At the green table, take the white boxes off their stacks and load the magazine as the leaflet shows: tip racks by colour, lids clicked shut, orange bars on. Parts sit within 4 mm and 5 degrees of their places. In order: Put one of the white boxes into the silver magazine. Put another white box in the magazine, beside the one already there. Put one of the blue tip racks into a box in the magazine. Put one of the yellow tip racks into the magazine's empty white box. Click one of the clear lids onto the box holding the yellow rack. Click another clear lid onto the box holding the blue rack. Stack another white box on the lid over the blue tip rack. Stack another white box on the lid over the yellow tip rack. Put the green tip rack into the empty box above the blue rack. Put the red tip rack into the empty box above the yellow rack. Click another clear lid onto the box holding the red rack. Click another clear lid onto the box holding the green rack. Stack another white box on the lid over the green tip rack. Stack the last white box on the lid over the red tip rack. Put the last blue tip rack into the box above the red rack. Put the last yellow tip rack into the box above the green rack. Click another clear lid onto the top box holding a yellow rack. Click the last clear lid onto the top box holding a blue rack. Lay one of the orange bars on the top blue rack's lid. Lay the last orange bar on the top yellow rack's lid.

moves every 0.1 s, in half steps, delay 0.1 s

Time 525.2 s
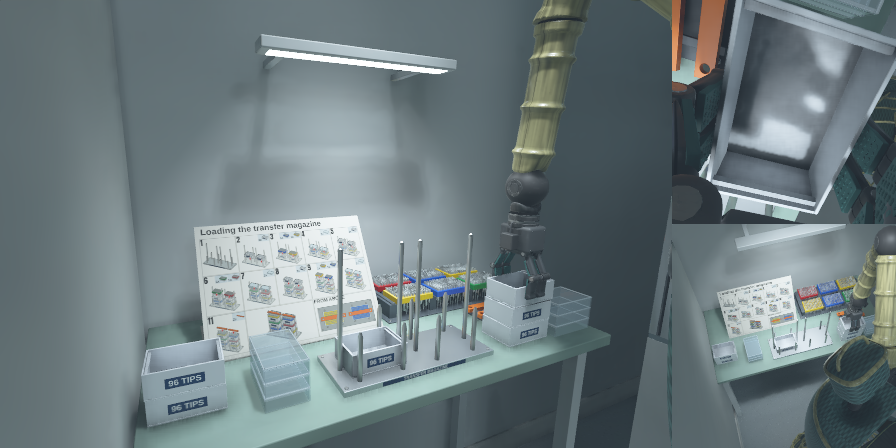C511 R609573457501600501540500408081e618397433

R498424496
R491406495
R485398494
R475396492
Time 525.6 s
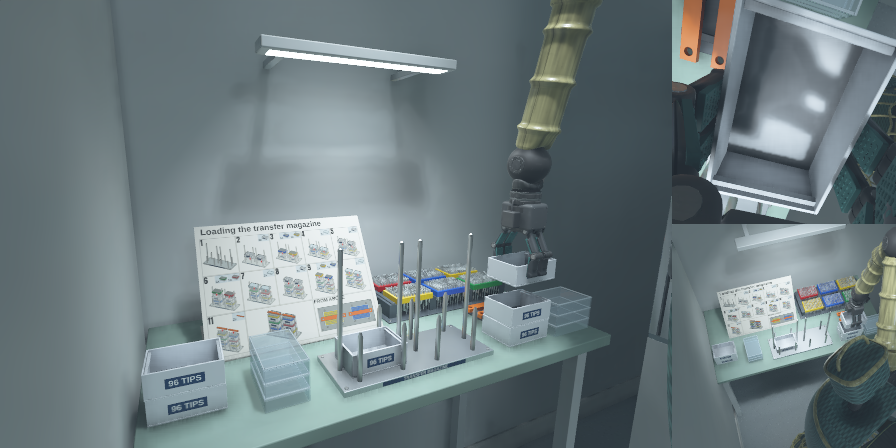C511 R608556456500600501540501408081e624383417

R467398489
R455404485e511450411
R443410482499500502500e501460417
R429422479e489468428
